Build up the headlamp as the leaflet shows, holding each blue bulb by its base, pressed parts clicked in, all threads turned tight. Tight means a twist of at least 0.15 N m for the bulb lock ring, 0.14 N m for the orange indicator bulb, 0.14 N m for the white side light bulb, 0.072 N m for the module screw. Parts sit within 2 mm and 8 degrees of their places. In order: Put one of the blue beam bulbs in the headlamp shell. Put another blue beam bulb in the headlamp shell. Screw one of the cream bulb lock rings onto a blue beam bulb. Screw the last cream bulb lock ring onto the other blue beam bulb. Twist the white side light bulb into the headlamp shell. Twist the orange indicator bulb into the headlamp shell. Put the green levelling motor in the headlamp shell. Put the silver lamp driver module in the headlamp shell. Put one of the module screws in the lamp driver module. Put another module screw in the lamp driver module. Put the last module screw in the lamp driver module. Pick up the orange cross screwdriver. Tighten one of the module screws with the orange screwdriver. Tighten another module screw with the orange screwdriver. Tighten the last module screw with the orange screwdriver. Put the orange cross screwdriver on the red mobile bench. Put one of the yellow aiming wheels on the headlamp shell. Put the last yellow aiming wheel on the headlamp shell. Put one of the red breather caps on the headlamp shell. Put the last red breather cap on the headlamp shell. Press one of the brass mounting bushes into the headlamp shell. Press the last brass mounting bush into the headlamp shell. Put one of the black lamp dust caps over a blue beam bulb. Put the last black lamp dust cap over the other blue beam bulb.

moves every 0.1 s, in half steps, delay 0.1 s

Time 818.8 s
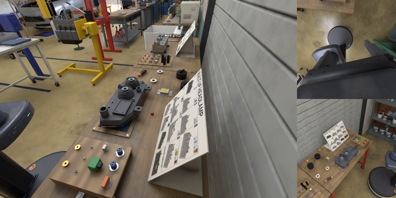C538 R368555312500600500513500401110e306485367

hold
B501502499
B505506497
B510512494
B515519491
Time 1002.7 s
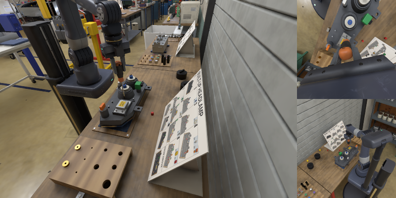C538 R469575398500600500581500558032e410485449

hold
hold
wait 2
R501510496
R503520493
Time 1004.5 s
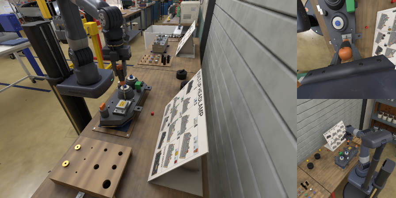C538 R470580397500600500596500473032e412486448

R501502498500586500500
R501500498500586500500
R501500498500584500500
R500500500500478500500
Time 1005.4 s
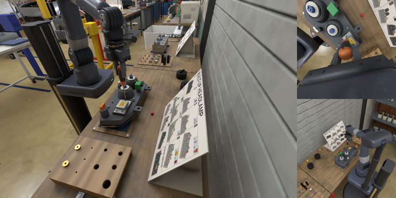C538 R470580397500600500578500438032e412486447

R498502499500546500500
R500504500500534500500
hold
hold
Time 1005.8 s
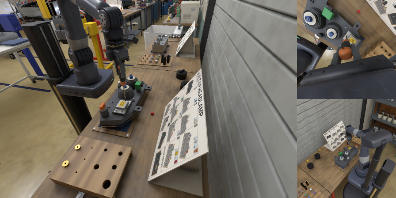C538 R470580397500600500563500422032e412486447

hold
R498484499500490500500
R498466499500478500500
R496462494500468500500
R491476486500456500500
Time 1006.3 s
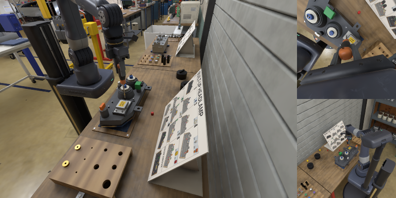C538 R470575397500600500571499430032e411485449

R484488470500438500500
R477496459500422500500
R474500451500412500500
R473500449500408500500
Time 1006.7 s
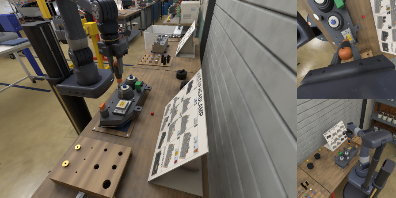C538 R466573390500600500596500473032e411486446

R473498453498410499500
R476500458498420499500
R483510472499448502500
R492518486499474502500
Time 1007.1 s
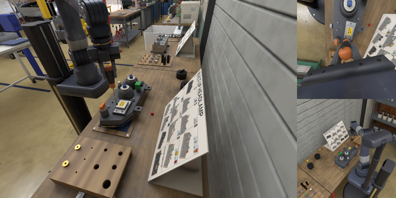C538 R461574380500600500594499534032e413487442

R498512495498488499500
R498506499
hold
hold
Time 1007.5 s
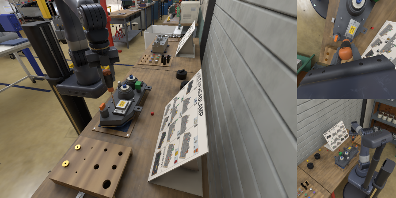C538 R460576379500600500591500542032e413487441

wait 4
R500504500502498501500
R500510500
R500514500
R499512502
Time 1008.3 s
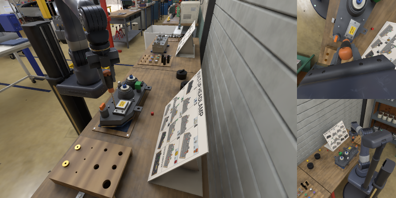C538 R460578379500600501591500543032e414487440

R499506502
R499502502
hold
hold
R500504500500548500500
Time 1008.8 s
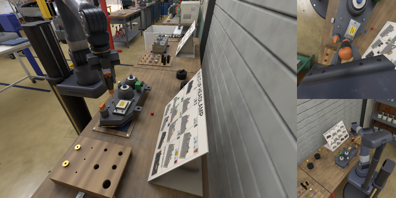C538 R461579379500600500591500543032e414487440

R502504501500594500500
R502504501502610501500
R502504501502610501500
R500506500500610500500
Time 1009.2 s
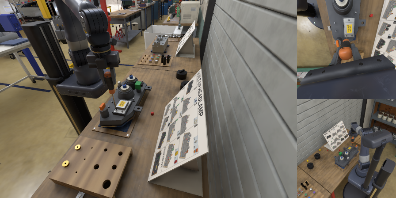C538 R461579379500600500598500478032e414487440

R500504500500610500500
R501504498500612500500
R501504498502612501500
R501504498500612500500
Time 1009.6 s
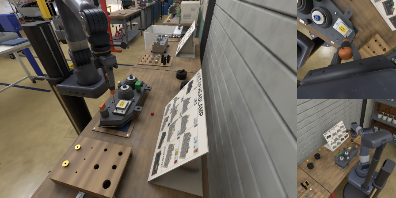C538 R461579379500600500549500413032e414487440

R501504498500610500500
R501504498500612500500
R499504497500610500500
R498504499501612498500
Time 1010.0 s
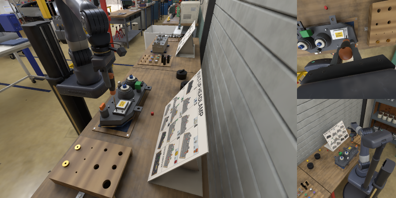C538 R461579378500600500469500405032e414487440

R498504499501602498500
R500504500500564500500
hold
hold
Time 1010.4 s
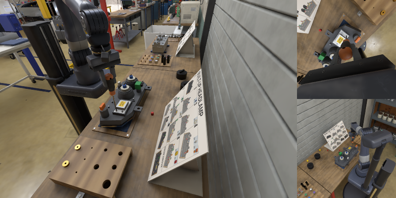C538 R461579378500600499421499439032e414487440

hold
R498504499501548498500
R496502499501594498500
R498502499500608500500
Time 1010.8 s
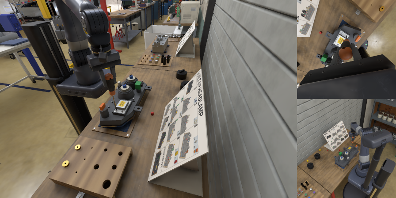C538 R461579378500600499408500460032e414487440

R497502501500610500500
R497502501500610500500
R497502501500610500500
R497502501500608500500
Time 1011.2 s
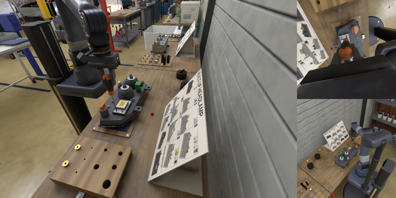C538 R461579378500600499409500541032e414487440

R497502501500610500500
R497502501500610500500
R499502502500612500500
R499502502500610500500
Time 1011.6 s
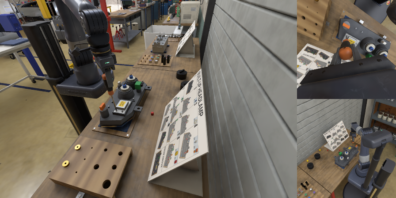C538 R460579378500600500468500595032e414487440

R499502502500612500500
R499502502500612500500
R499502502500602500500
R500502500500564500500
